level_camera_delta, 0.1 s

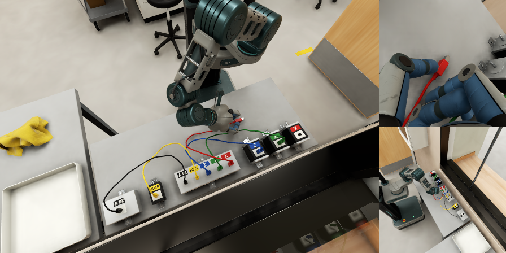R 161 677 306, 68 69 25, 34 0 -94, 23, tips 0 -22 157, -17 0 122, 0 20 157, 23 0 93. Base. Camera 717, -4 92 38, 100 4 0

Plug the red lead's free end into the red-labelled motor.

R510512503500500500500t500500500i493500485m500500500r501500505 B500500500
